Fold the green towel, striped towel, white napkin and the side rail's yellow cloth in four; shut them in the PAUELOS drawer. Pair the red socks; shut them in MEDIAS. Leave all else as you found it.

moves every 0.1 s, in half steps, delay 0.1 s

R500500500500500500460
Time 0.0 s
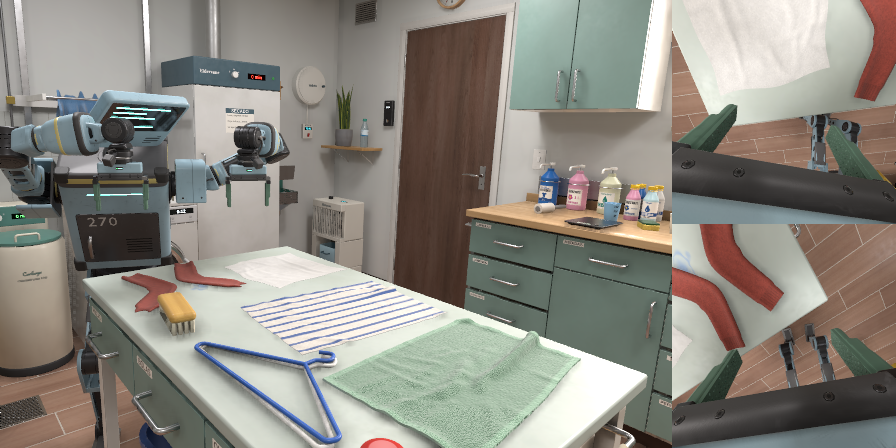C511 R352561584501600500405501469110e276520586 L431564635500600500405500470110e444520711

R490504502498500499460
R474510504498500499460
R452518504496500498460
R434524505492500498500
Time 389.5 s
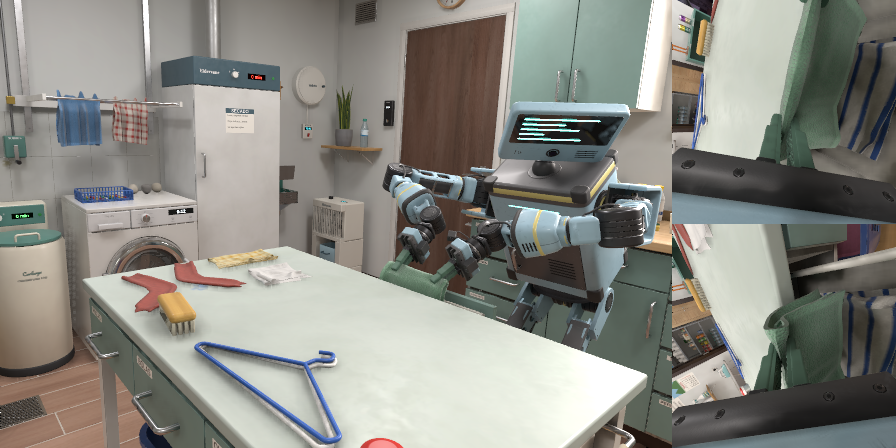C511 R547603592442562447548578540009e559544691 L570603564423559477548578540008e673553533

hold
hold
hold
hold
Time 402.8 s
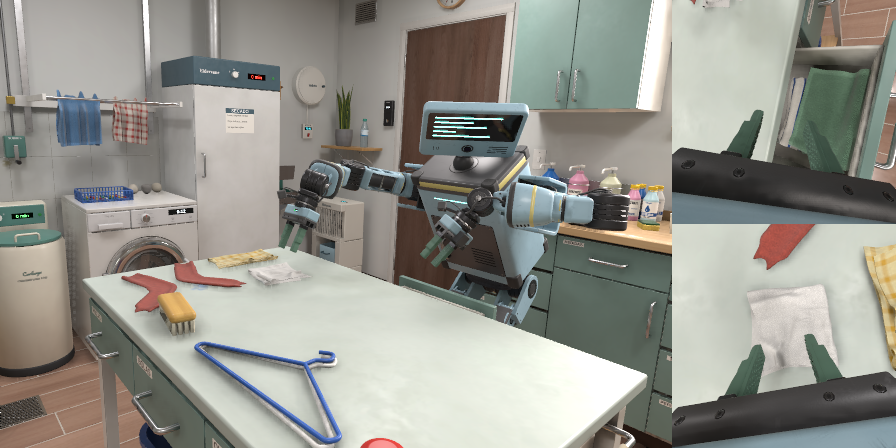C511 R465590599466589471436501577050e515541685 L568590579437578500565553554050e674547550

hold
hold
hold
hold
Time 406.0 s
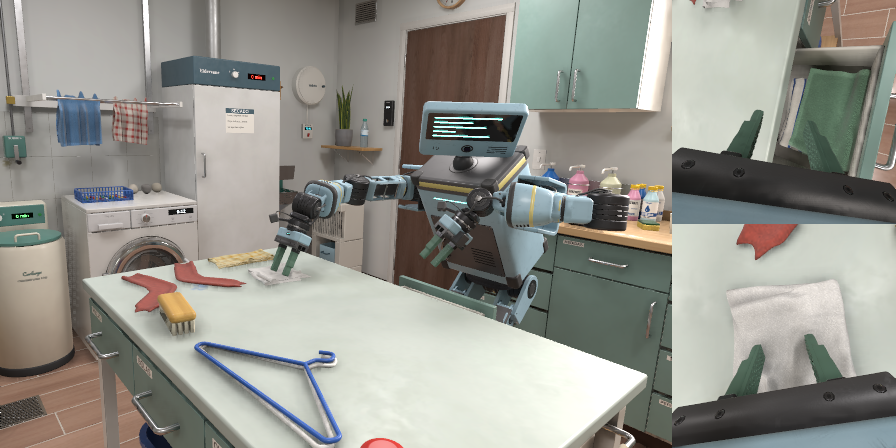C511 R460608596465589471436500577050e519553677 L568590579437578500565553554050e674547550

R504504500501504498500
R513504501503508497500
R523506502504512495500
R530506503505514494500
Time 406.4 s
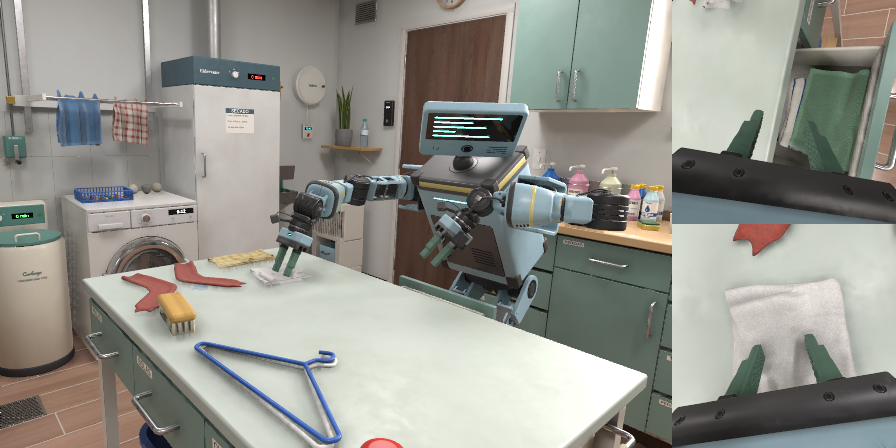C511 R463608596466590474440500580050e520553677 L568590579437578500565553554050e674547550

R532508502505514494500
R533510500505514494500
R534510498505512494500
R534510498504512491500
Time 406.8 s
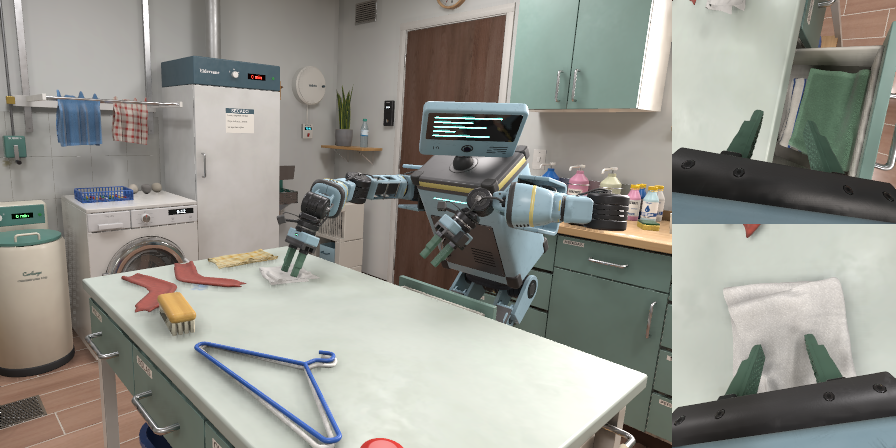C511 R468608596467592480448500585050e520552676 L568590579437578500565553554050e674547550

R533510500504514491500
R529510500503516493500
R525510498503516493500
R523510497502516492500
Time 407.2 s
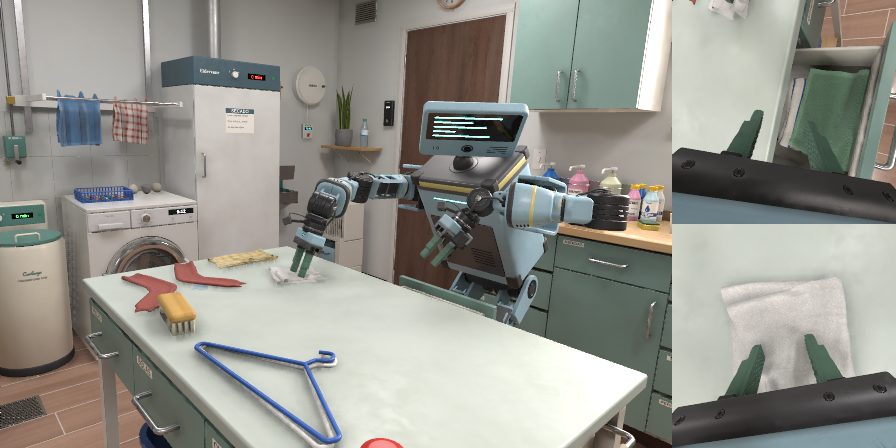C511 R474609596469594485458500591051e522551674 L568590579437578500565553554050e674547550

R523508497502518492500
R523508497502518492500
R523508497502518492500
R523508497502518492500
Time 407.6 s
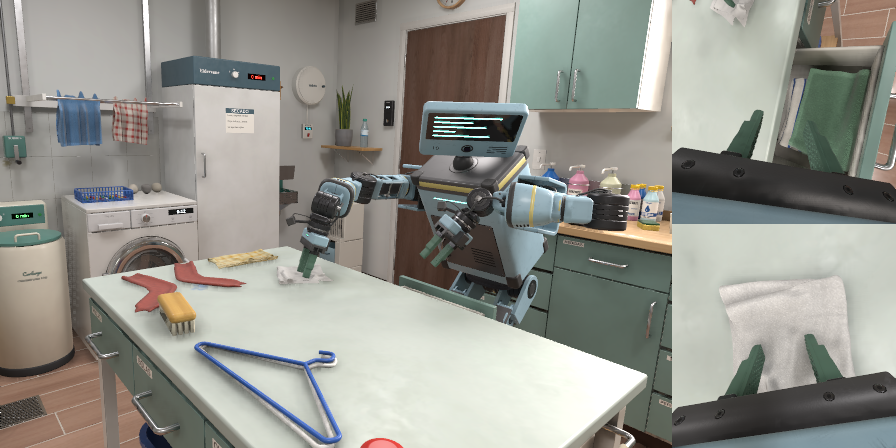C511 R479609596472596491471501596051e525551671 L568590579437578500565553554050e674547550

R524508496500518491500
R524506496500518491500
R524506496502518492500
R525506494502518492500
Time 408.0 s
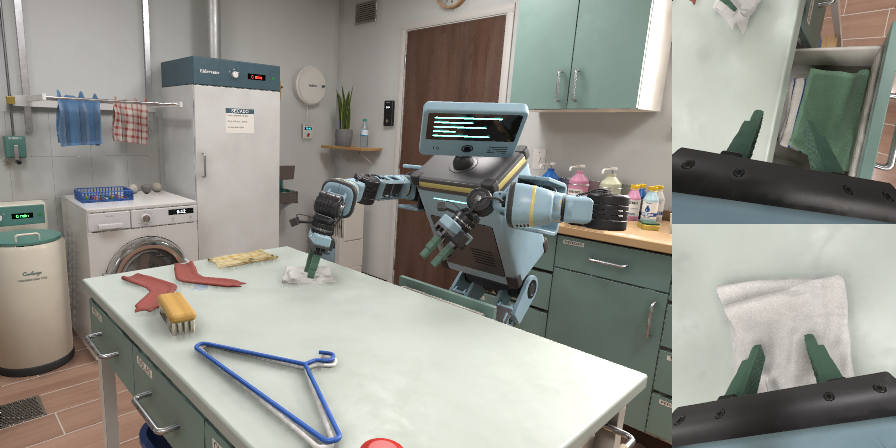C511 R483609595476597495483501598051e527551669 L568590579437578500565553554050e674547550

R524506496500518491500
R522506495499518493500
R522506495501518494500
R525506494502518492500
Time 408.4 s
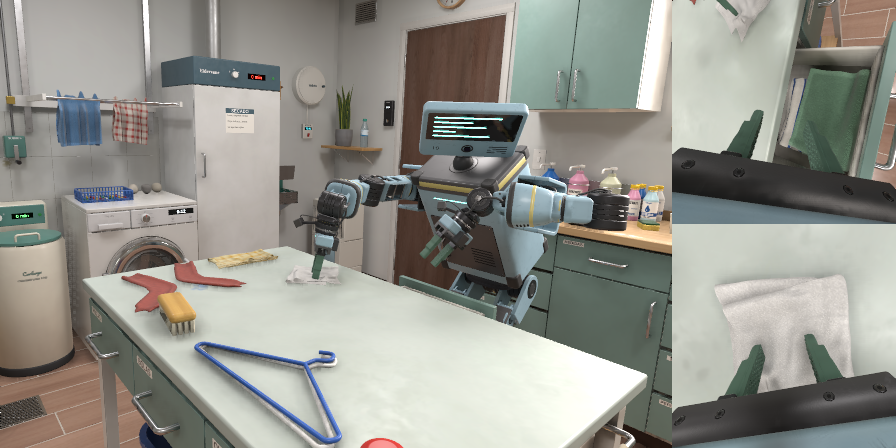C511 R488609594481598499498501600051e533552664 L568590579437578500565553554050e674547550

R524504496500520491500
R522504495499518493500
R520504496501518494500
R520502494501518494500
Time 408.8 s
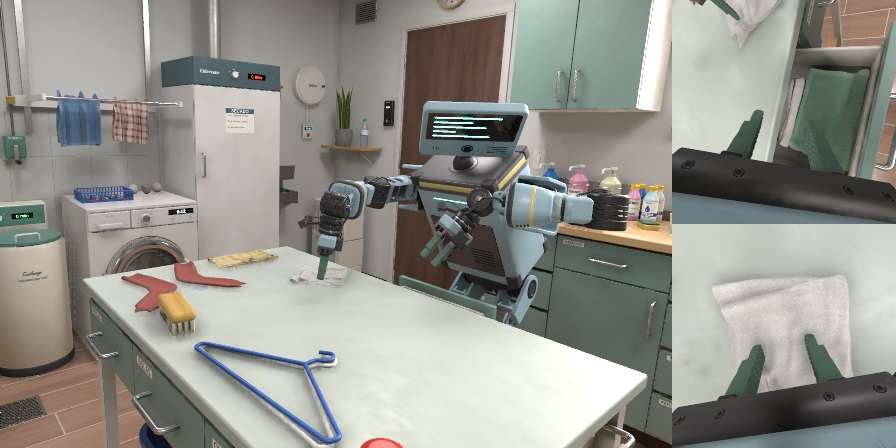C511 R492609594485599501510500600050e536553662 L568590579437578500565553554050e674547550

R523504493498520495500
R520504494498520495500
R520504496498518495500
R500500500500500500500
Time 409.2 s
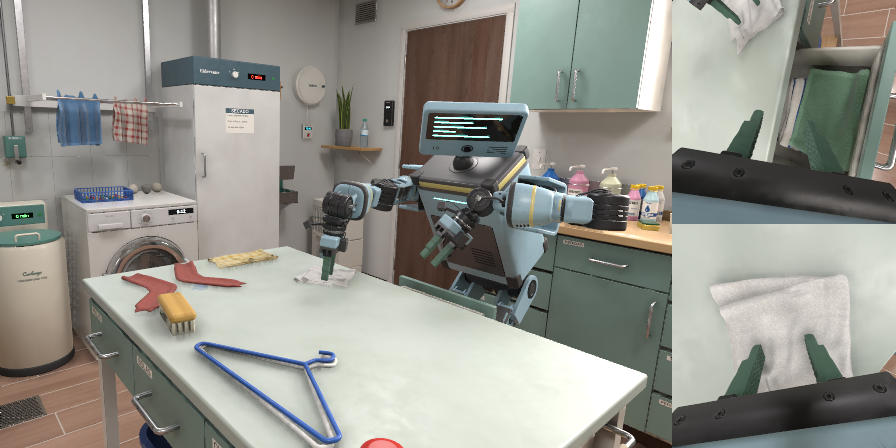C511 R497609593490599502526500597050e542555657 L568590579437578500565553554050e674547550

hold
hold
hold
hold
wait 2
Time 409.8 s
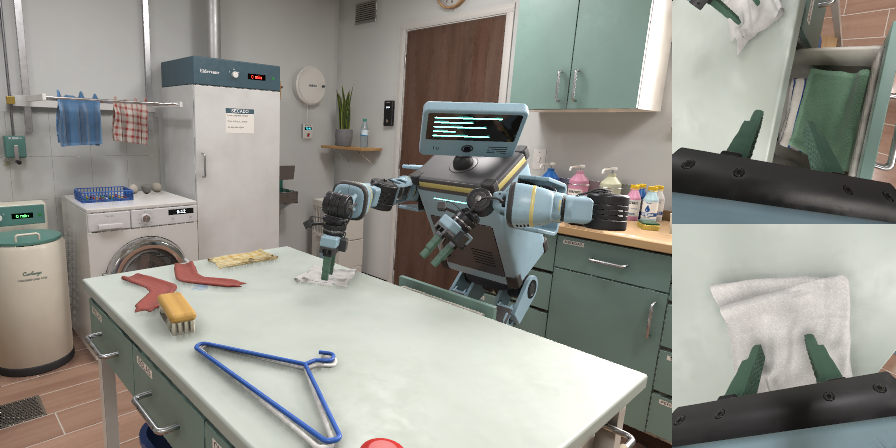C511 R496609593489599502522500597050e542555658 L568590579437578500565553554050e674547550

R500502500
R500504500
R498506499
hold
R498504499
R501504503
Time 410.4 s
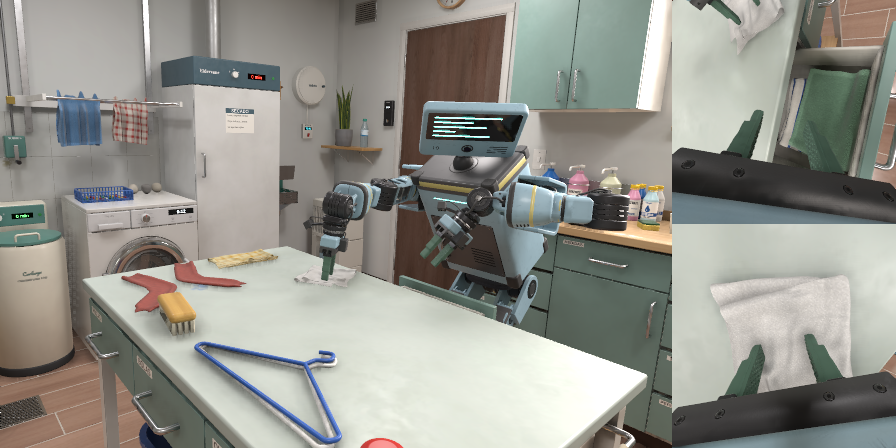C511 R496609593489599502522500597051e541555658 L568590579437577500565553554050e674547550

R504504506501502498500e453488531 Le500500500
R508506510499506497500
R514506517500508496500
R518504517500508496500
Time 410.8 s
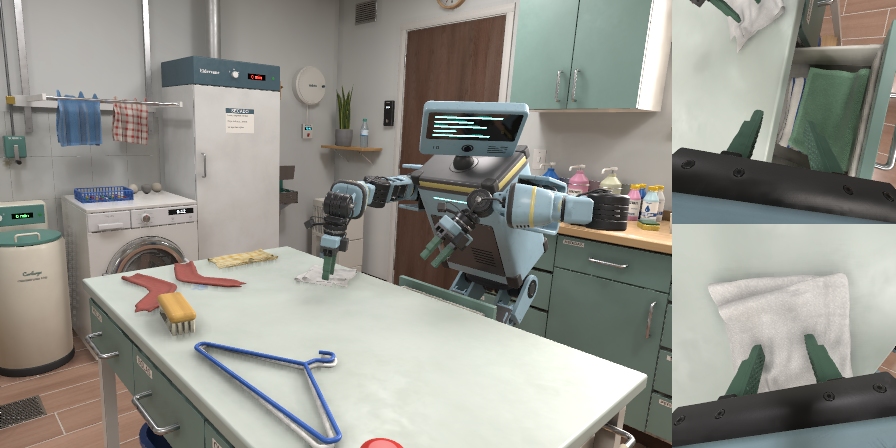C511 R497609595490599502525500597050e532552665 L568590579437578500565553554050e674547550

R520504518500510496500
R518504517498510495500
R517504515498512495500
R515504511498514495500
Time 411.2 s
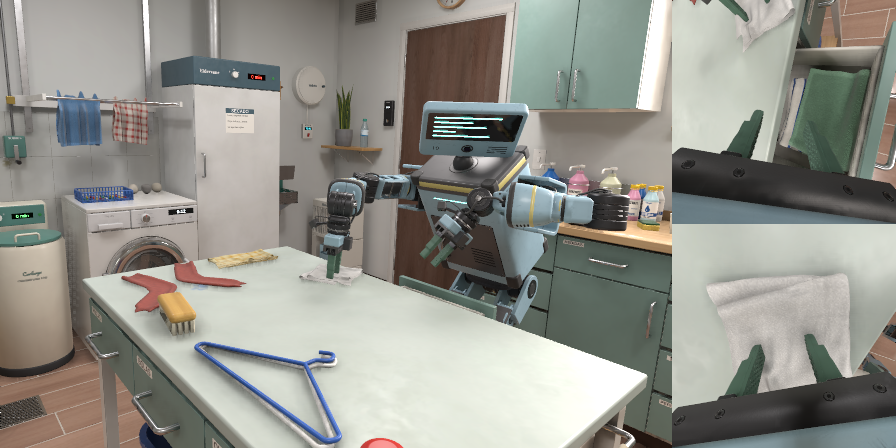C511 R501609598493600502532500595050e525550671 L568590579437577500565553554050e674547550

R514504509498514495500
R511504509500514496500
R512502508500516496500
R512502508497516497500
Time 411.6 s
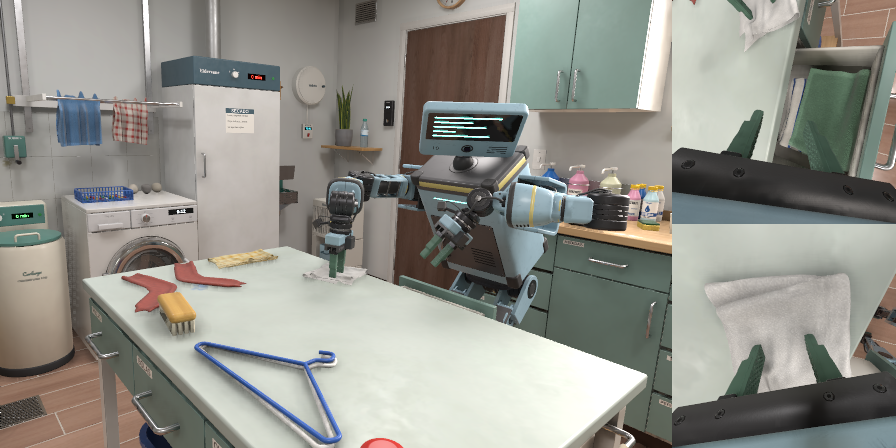C511 R504609600496600501542500591050e522549674 L568590579437578500565553554050e674547550

R509504509497516497500
R509504509498514495500
R510504507498514495500
R511502505497516497500
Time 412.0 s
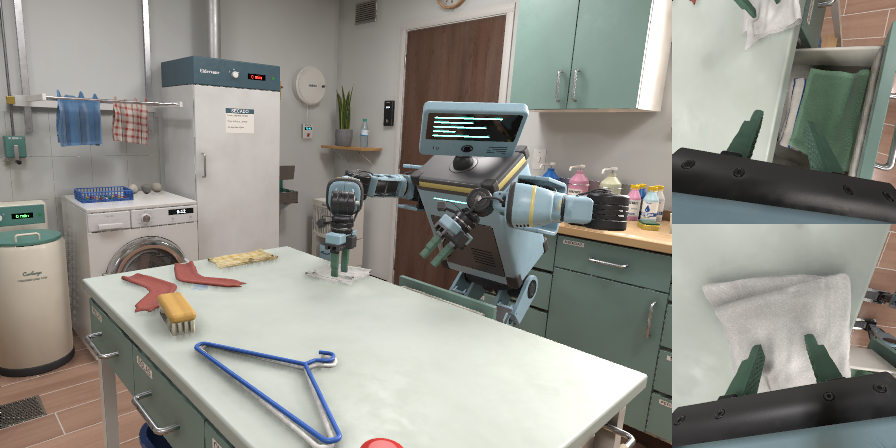C511 R506609602500600500552500585050e520549677 L568590579437578500565553554050e674547550

R511502505497516497500
R510504507498516495500
R512504508499516497500
R512504508499516497500
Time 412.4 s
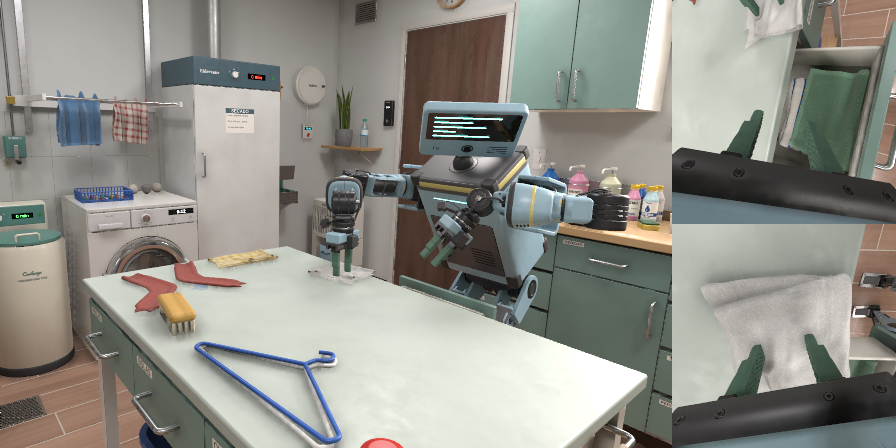C511 R508609603502600498560500580050e518549679 L568590579437578500565553554050e674547550

R512502508497516497500
R511504505497516497500
R511504505497514497500
R509504504497512497500
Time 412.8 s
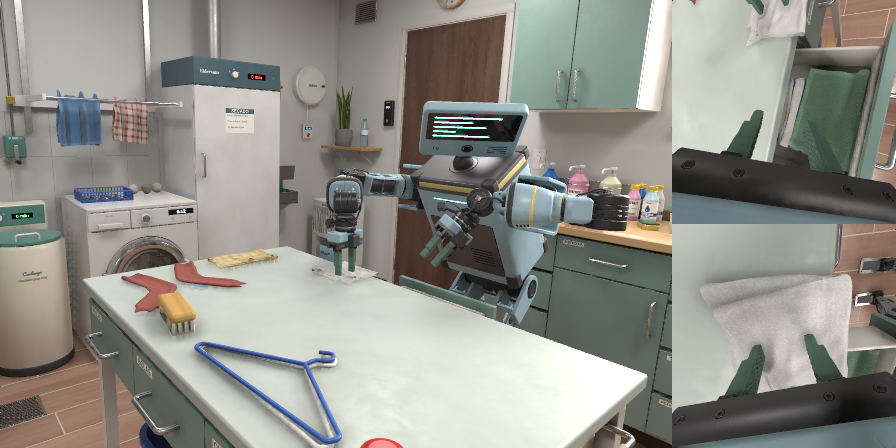C511 R510609604503600496570500571050e516548683 L568590579437578500565553554050e674547550

R507502503499510497500
R505502503501508498500
hold
hold
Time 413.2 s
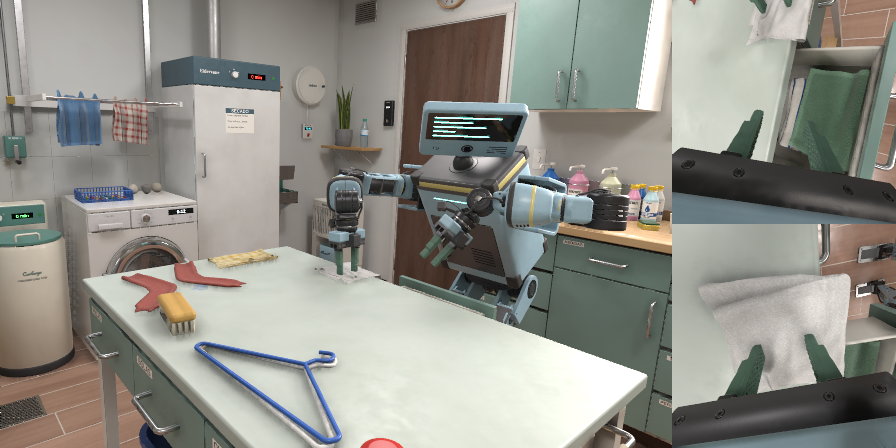C511 R512609605505600495575500566051e515548684 L568590579437578500565553554050e674547550

hold
R500492500497500501500 L497502503499500502500
R499478502495500502500 L494502508498502504500
R499462506494502504500 L486506520499502506500
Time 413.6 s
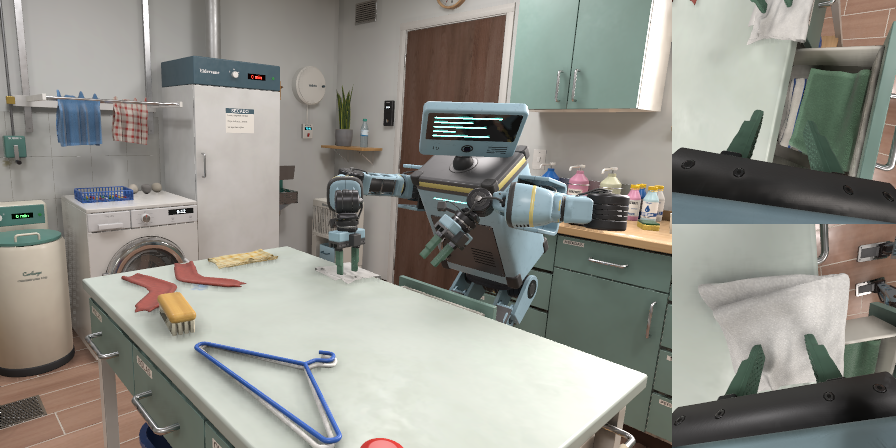C511 R512608605504600494575501566050e514547685 L568590580436577500565554554050e673547550

R501456512490502507500 L479508532498502510500
R503462517484502510500 L476508533496502509500
R505474522480500515500 L478504529494502508500
R509480533479500517500 L479504530494500508500
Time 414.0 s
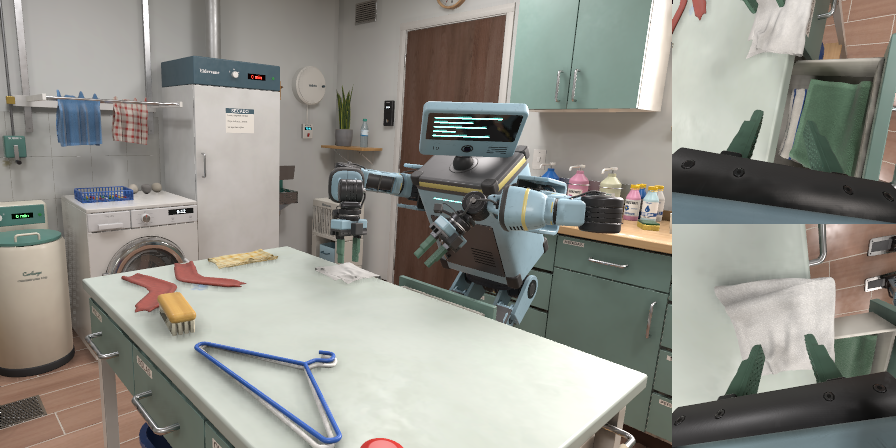C511 R512599608497599484575512564050e510541694 L563592586432573499562559551050e667549549

R515482540479500517500 L479504532496500509500
R517484545480498515500 L476504533496502509500
R518486546482498516500 L476504533496502509500e462506502
R519488544482500516500 L475506535496502509500e459506503
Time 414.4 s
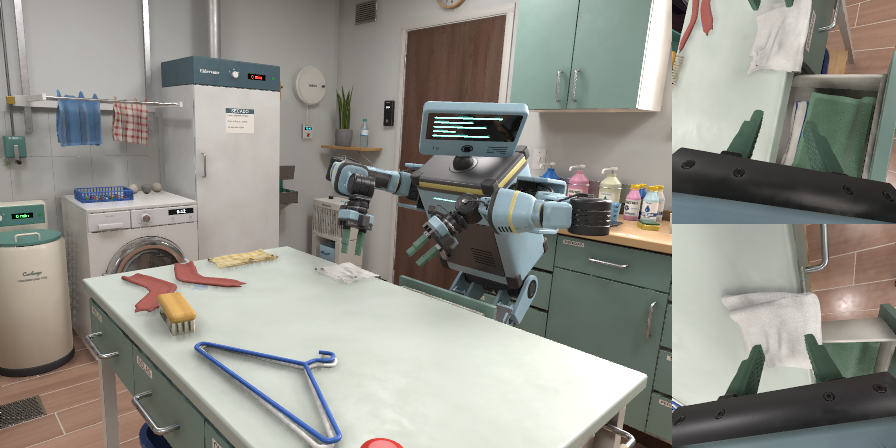C511 R515595617485594469572532562050e505538709 L558593592427568497559565549050e660550549

R520490542480500515500 L474506537494502508500e451508506
R519496540481500518500 L473508540494500508500e447514506
R517502534482500520500 L470510541495500511500e448518507
R517508530482500520500 L470512541495502511500
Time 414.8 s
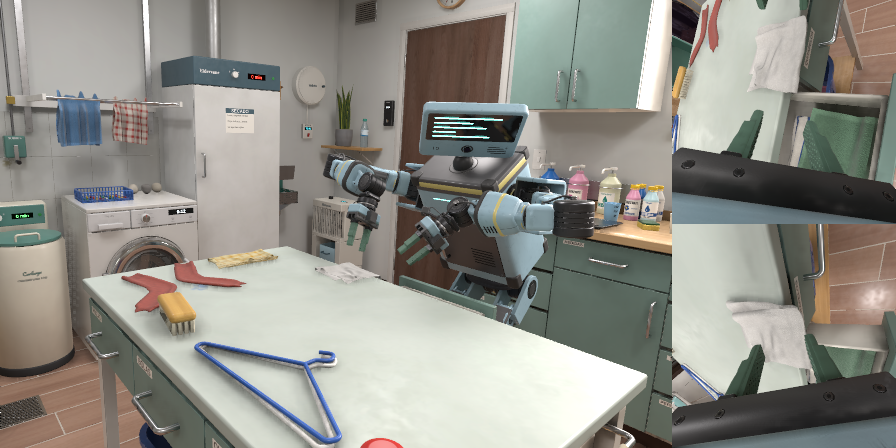C511 R520594626473585455567550555050e504537720 L553594601423563495555570546050e649553551

R518514528482500520500 L472512542494502508500
R518520528484500521500 L472512542494500508500
R515522525483500523500e495520506 L469512539493500510500
R512522517481500522500e497522497 L471514530493502510500
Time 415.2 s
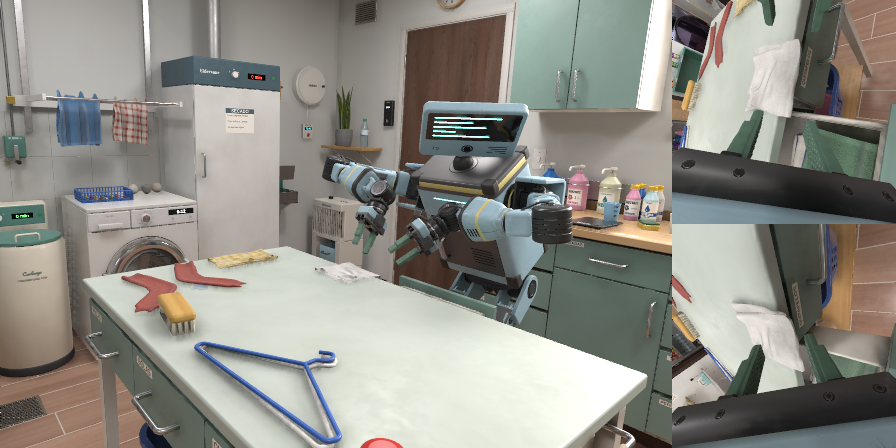C511 R524597632460573445557567547050e502541724 L546597610419558493550576542050e636558554

R506518507481498522500e496528494 L473514516491502509500
R490520493485498517500 L465518499494500508500
R474522479490500513500 L457522489495500506500
R465522471493500510500 L456522482496500505500
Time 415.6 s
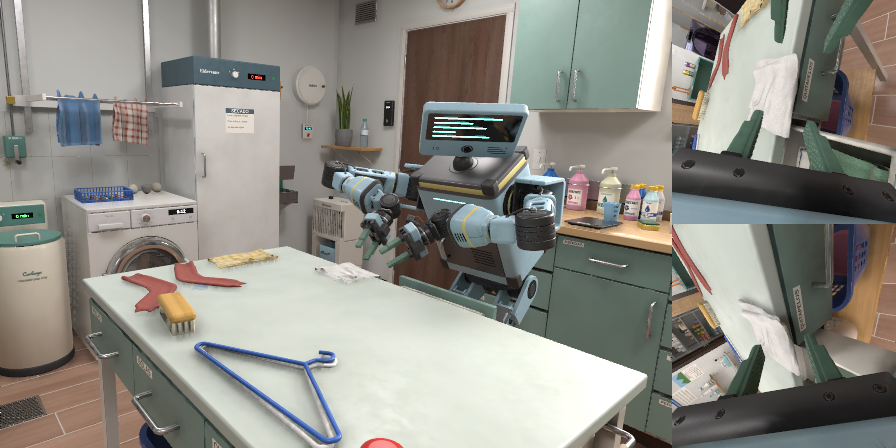C511 R523601632451560436547580539050e502547722 L539601612415552490545581538050e631563557

R462522467494500508500 L458522481496500505500e489510506
R462524467 L462526478
R465528471 L465526475
R472524479 L473524477
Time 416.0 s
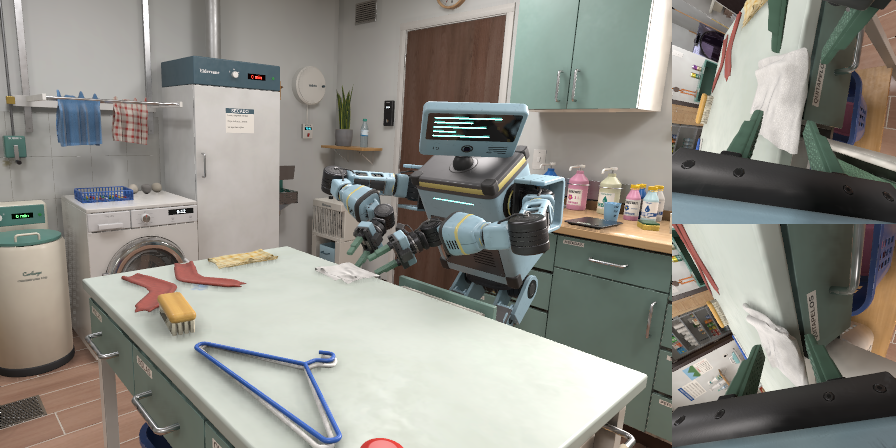C511 R516606626448555434543583536050e502551721 L531605608414549489543583536050e629565558

R481518485 L482518483
R491508491 L492510490
hold
R500500500
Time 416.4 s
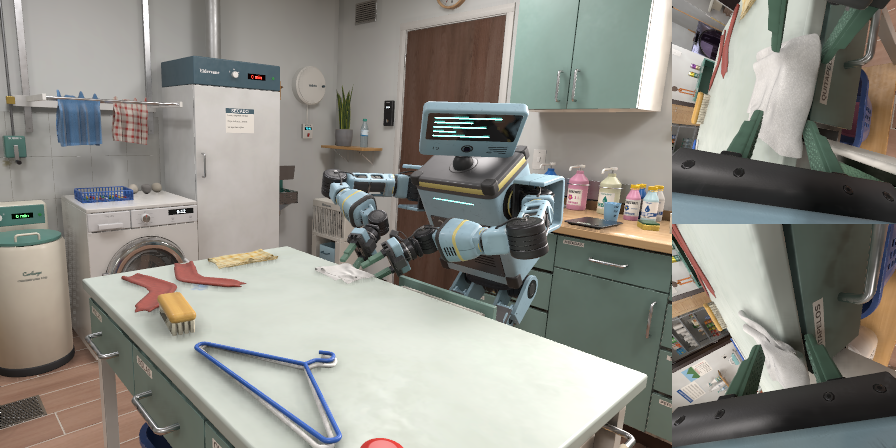C511 R512610622448555434543583536050e502553719 L527609604414549489543583536050e628567558

hold
R500500500500500500508 L502500501500500500508
R505502504e501496498 L503502503
R508502506500500500508e501498498 L506504507500500500508
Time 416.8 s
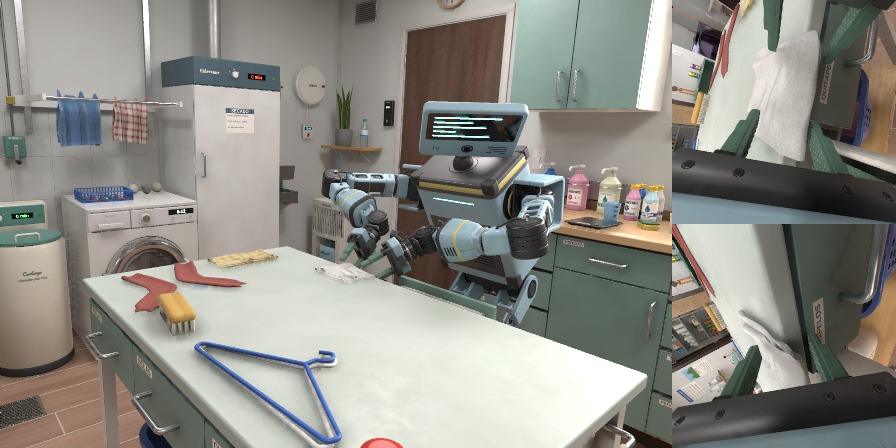C511 R512610623448555434543583536058e502553719 L527609605414549489543583536058e629567558

R506504505e501502498 L506506507
R505506503e501506498 L505506504
R504506502e501504498
Re501502498
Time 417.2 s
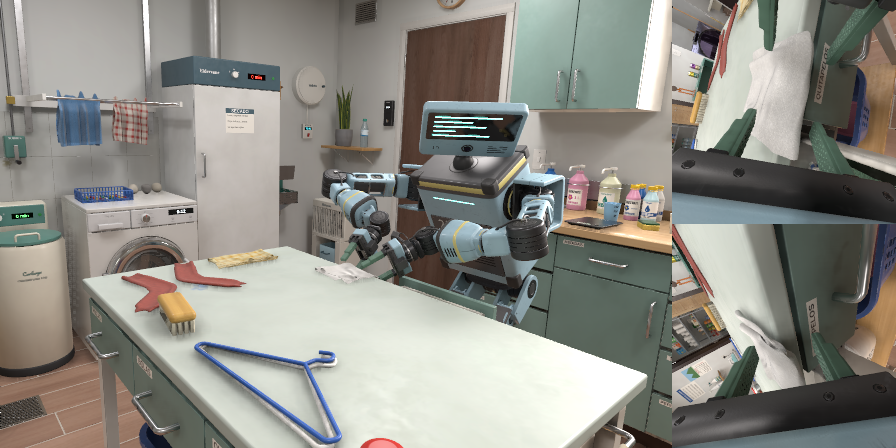C511 R513610623448555434543583536066e502554719 L528610605414549489543583536066e629568558

L500502500
hold
R498498499
R492496494 L494500495
R485496489 L488500488502502501500
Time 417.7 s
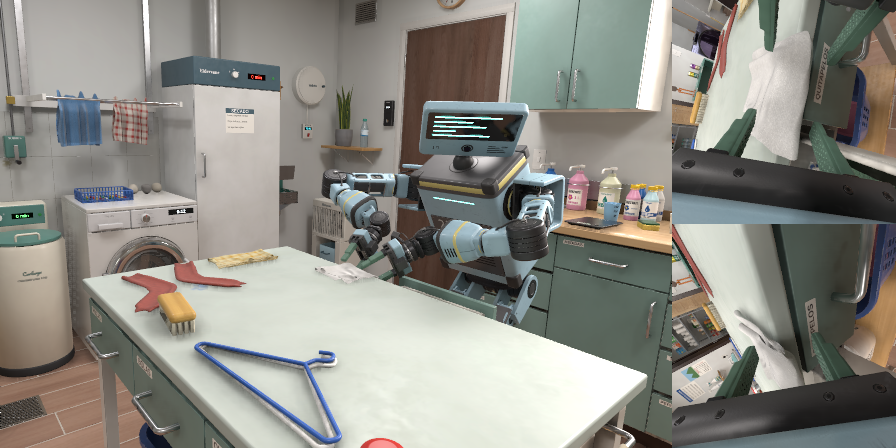C511 R513611623448555434543583536066e502554719 L528610605414549489543583536066e629568558

R484496486 L484498486
R487496490500502500488 L486496487500500500488
R494494495 L494494495
R501492503500500500477 L503492503500500500470
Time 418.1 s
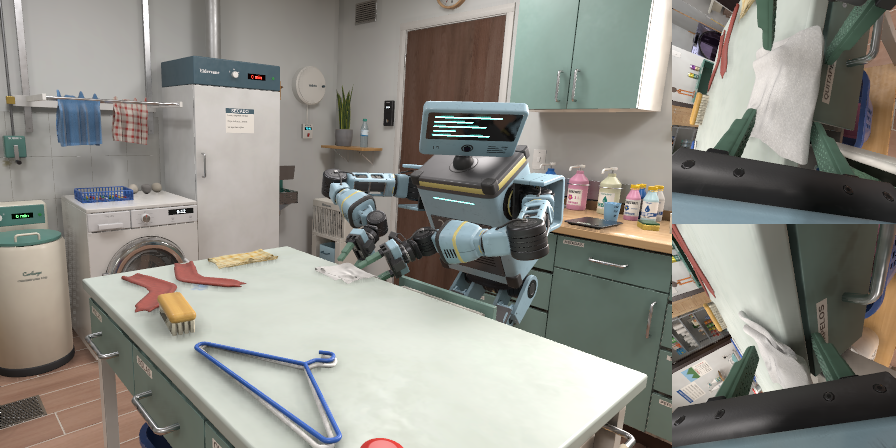C511 R510610621448555435543583536059e502553719 L525610603414549490543583536066e629567558

R506486505 L505480504
R506480505497500503477 L503464503497500505490
R506480505 L506458507497500505490
R503476503e502486501 L507454508497500505490
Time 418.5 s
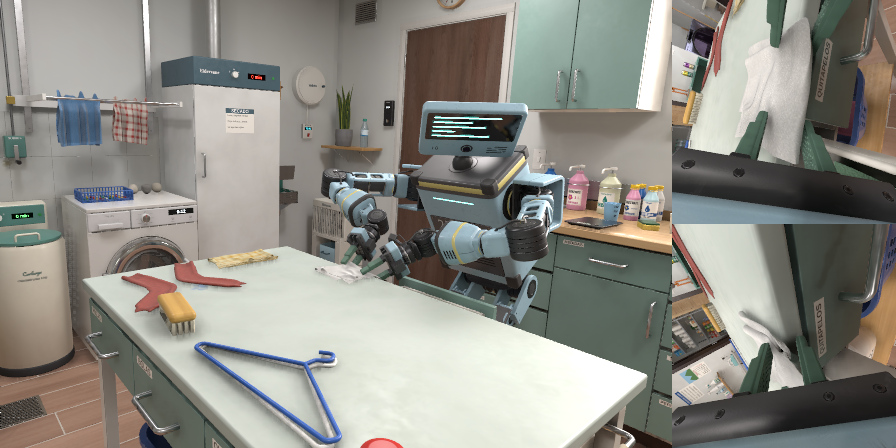C511 R512609623449556435544582536019e502553720 L526613604415552490545581536040e629568558

L507452508499500506490
R502488501498500504500
hold
hold
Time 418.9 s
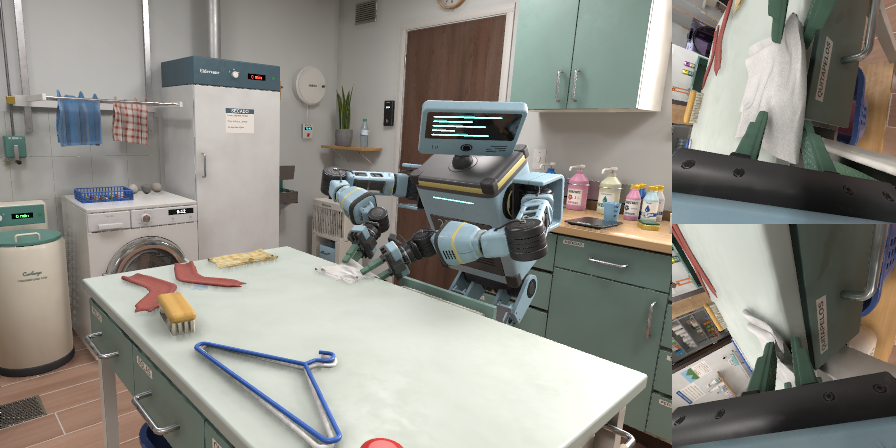C511 R512607623449556435544582536019e502551720 L526613604415552490545581537039e628568559

L506464507499502506510
L505474504499502506516
L506492505
L506520501
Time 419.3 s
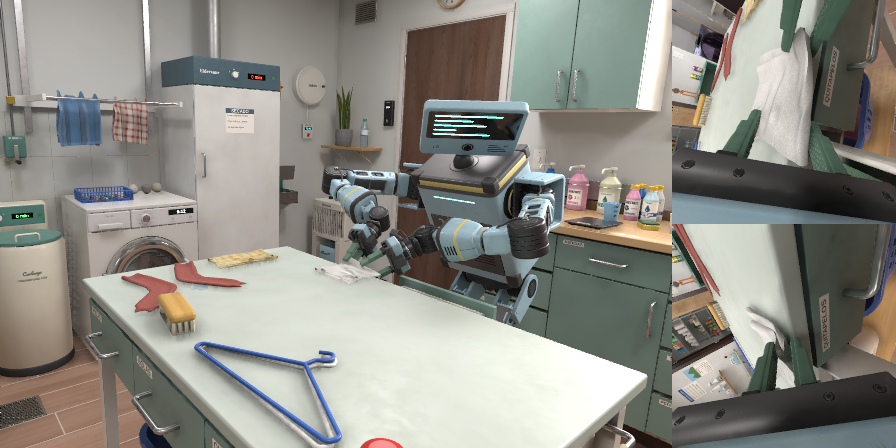C511 R512606623448555435543583535018e502550719 L526608604413548490542583536055e629567558

hold
L504506502
hold
hold
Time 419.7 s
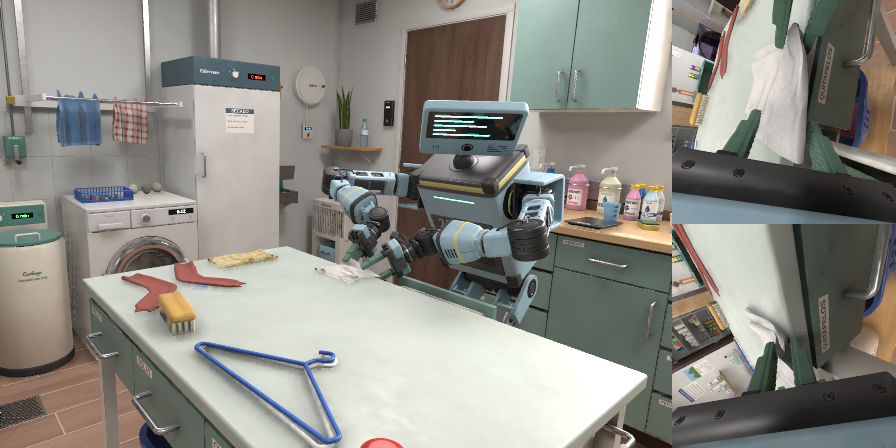C511 R512606623448555434543583535018e502551719 L527610605413549490543583536055e629568558

hold
L498496499500500500492
R501498498 L498490499498498499476
L502486501
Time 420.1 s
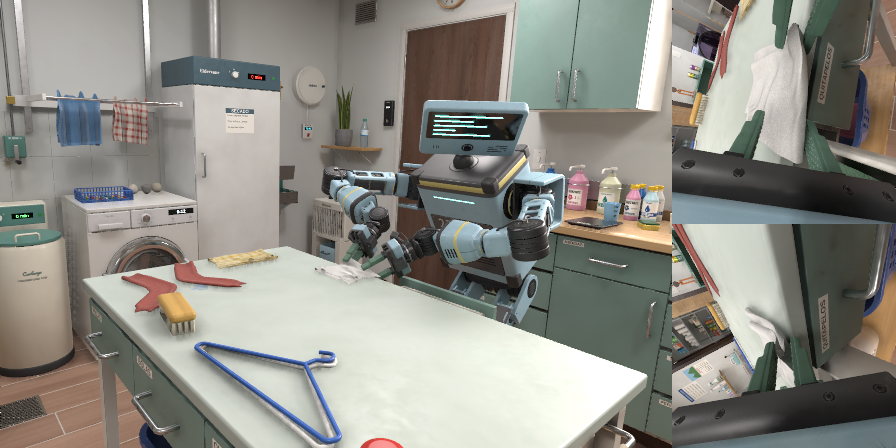C511 R512606623448555435543583535018e502551719 L527610605414550490543583536034e629568558

R500500500500500500492 L503482503500500500482
R500498500 L503486503
R500498500500500500486 L498482499499500502482
L499486497
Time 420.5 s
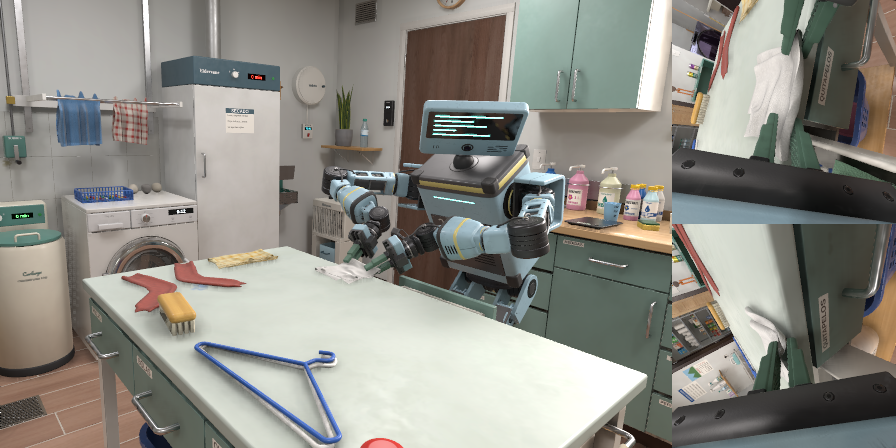C511 R512606623448555434543583535003e502551719 L528608606414550490544582536003e629567558

R498498499 L494486495
L498500499
R500498500
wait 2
R502492501502500496500 L500492500501500498500
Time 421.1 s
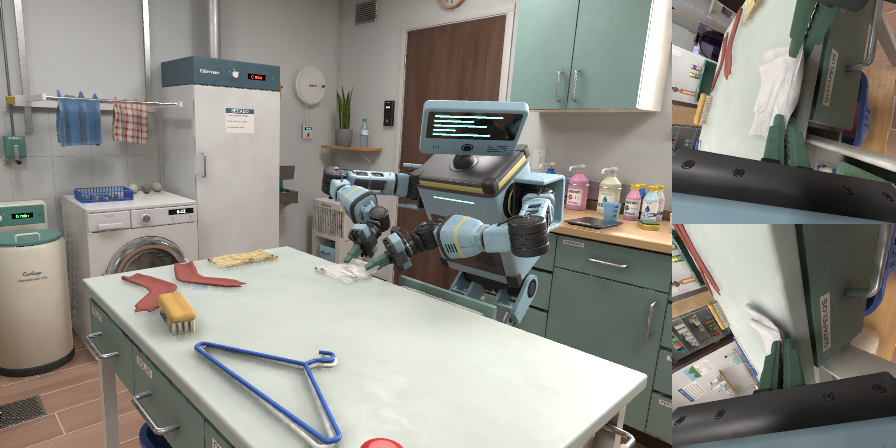C511 R512606623448555434543583535003e502551719 L527606605414549490543583536002e629566558

R502484501504500495500 L503484499502500496500
R504474502504500495500 L503474499503500495500
R506470501504500495500 L505470498505498494500
R504466500505500494500 L505466498505498494500
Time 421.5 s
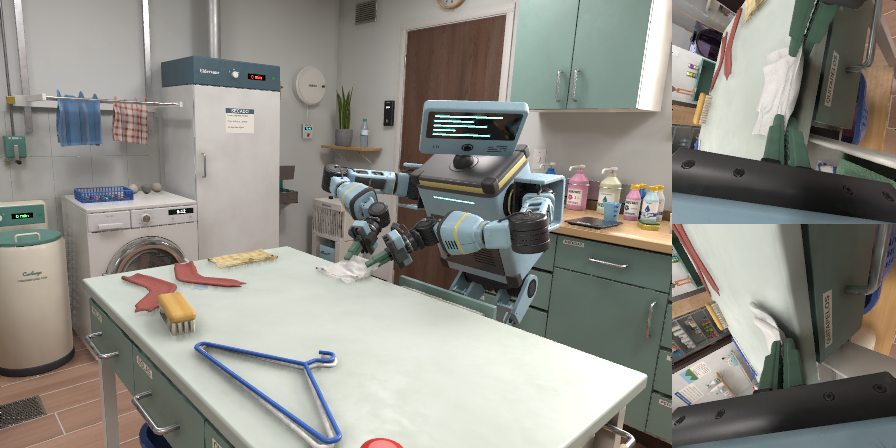C511 R513602623450558436545581537003e502547720 L528602605415552490545581537002e629561557

R505466498506500492500 L504466495505500494500
R506466496507500490500 L504466495506500492500
R507466494508500493500 L507466494506500492500
R507466494508500493500 L508466493506500492500
